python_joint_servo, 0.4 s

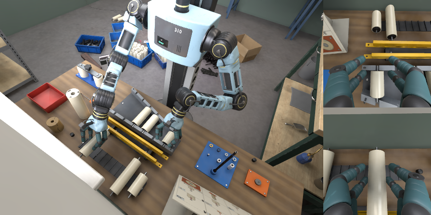R joints 45 -1 -38 68 6 -76 127, 655 -40 862, 58 1 -82, 1 -100 0, 49, tips 19 -33 131, 19 32 131, -19 27 135, -19 -28 135. L joints 2 38 -20 133 17 -88 128, 457 219 869, 57 0 -82, 1 -100 0, 49, tips 19 32 131, 19 -33 131, -19 -33 131, -19 33 131. Torso joints 678. Base. Camera 767 350 1555, -53 -29 -80, -56 83 7
right.servo_j([0.788, -0.017, -0.671, 1.190, 0.102, -1.333, 2.209])
right.gripper.move(0.049)
right.move_thumb(0.019, -0.033, 0.131)
right.move_index(0.019, 0.032, 0.131)
right.move_middle(-0.019, 0.027, 0.135)
right.move_ring(-0.019, -0.028, 0.135)
left.servo_j([0.041, 0.661, -0.349, 2.323, 0.304, -1.528, 2.241])
left.gripper.move(0.049)
left.move_thumb(0.019, 0.032, 0.131)
left.move_index(0.019, -0.033, 0.131)
left.move_middle(-0.019, -0.033, 0.131)
left.move_ring(-0.019, 0.033, 0.131)
torso.move(0.678)
base.move(0.000, 0.000, 0.000)

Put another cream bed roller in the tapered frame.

right.servo_j([0.523, 0.126, -0.751, 1.791, 0.034, -1.636, 2.327])
right.move_middle(-0.019, 0.017, 0.134)
right.move_ring(-0.019, -0.018, 0.134)
left.servo_j([0.445, 0.494, -0.437, 1.833, 0.371, -1.483, 2.082])
left.move_thumb(0.019, 0.033, 0.131)
left.move_ring(-0.019, 0.032, 0.131)
